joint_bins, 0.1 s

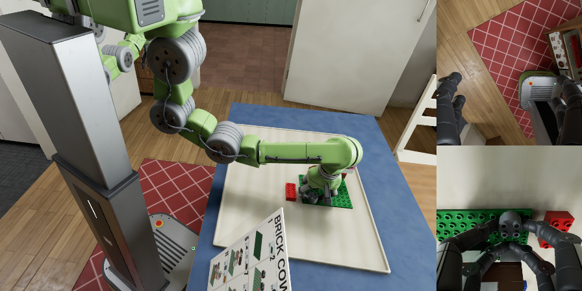R joints 72 -10 62 54 145 138 -58, 280 -568 897, 26 14 -96, -49 87 0, 29, tips 18 -21 145, 18 24 145, -18 6 147, -18 -9 147. L joints 21 -10 88 34 122 146 -170, 490 358 997, 0 0 -100, 0 -100 0, 126, tips 18 74 147, 18 -74 147, -18 -74 147, -18 74 147. Torso joints 742. Base. Camera -371 -637 1580, 62 44 -65, 58 -81 1

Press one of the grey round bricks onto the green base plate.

128 128 129 128 127 129 127 87 128 121 129 128 134 129 128 136 129 128 120 129 128 128 128 128 128 128 128 255 128 128 128 128 128 128 128 128 128 128 128 128 128 128 128 128
